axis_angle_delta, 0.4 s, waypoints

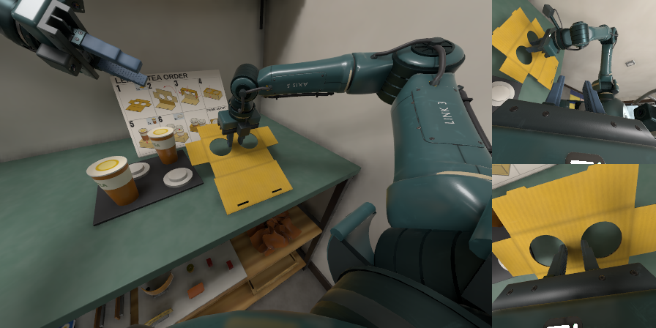R 529 -275 99, 41 -6 -91, -12 -99 1, 27. L 490 -60 318, -42 -79 -44, -80 10 59, 35. Base. Head -32 36. Camera 103 -47 358, 68 -43 -59, -54 -84 0

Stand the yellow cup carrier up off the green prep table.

right position: -4.6 6.7 5.0; rotation: -0.10 -0.99 -0.05 17.0; gripper: 0.0
left position: 2.1 -0.2 -5.2; rotation: -0.40 -0.66 0.64 0.1
base: 0.0 0.0 0.0
head: 0.1 0.0
